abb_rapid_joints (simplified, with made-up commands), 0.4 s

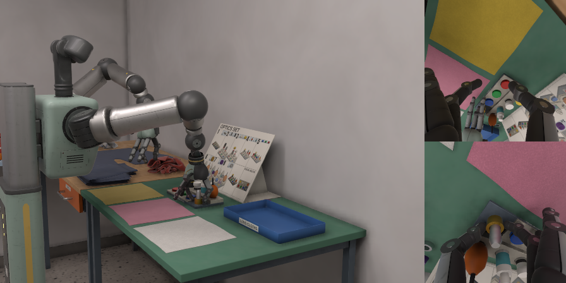R joints 110 43 -116 116 -65 4 33, 504 -185 34, 11 10 -99, -62 79 1, 30, tips 0 -25 145, 23 87 141, 0 22 146, -23 82 144. L joints 125 28 -105 125 -69 23 39, 414 67 156, 5 -7 -100, 87 50 0, 48, tips 0 33 145, 23 -102 129, 0 -32 147, -23 -103 129. Torso joints 625. Base. Camera -375 -1784 566, 50 85 -17, 86 -51 0
T_ROB_R: MoveAbsJ [110.2,43.1,-116.4,115.6,-65.1,3.7,33.2], v10, fine, tool0;
T_ROB_R: g_MoveTo 29.9;
T_ROB_R: Set_thumb [0.0,-25.3,144.8];
T_ROB_R: Set_index [23.0,87.3,140.9];
T_ROB_R: Set_middle [0.0,22.3,146.4];
T_ROB_R: Set_ring [-23.0,82.4,143.6];
T_ROB_L: MoveAbsJ [125.1,27.5,-105.2,125.4,-68.9,22.7,39.1], v10, fine, tool0;
T_ROB_L: g_MoveTo 47.6;
T_ROB_L: Set_thumb [0.0,33.5,145.1];
T_ROB_L: Set_index [23.0,-102.3,129.5];
T_ROB_L: Set_middle [0.0,-31.8,147.0];
T_ROB_L: Set_ring [-23.0,-102.8,129.0];
Set_torso [625.2];
Set_base [0.0,0.0,0.0];

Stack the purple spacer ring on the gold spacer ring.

T_ROB_R: g_MoveTo 39.1;
T_ROB_R: Set_thumb [0.0,-30.3,144.8];
T_ROB_R: Set_index [23.0,92.2,138.2];
T_ROB_R: Set_middle [0.0,27.5,146.5];
T_ROB_R: Set_ring [-23.0,89.4,139.6];
T_ROB_L: g_MoveTo 47.1;
T_ROB_L: Set_thumb [0.0,33.4,145.0];
T_ROB_L: Set_index [23.0,-102.9,128.8];
T_ROB_L: Set_middle [0.0,-32.0,147.0];
T_ROB_L: Set_ring [-23.0,-102.7,128.6];
Set_base [0.1,0.0,0.0];
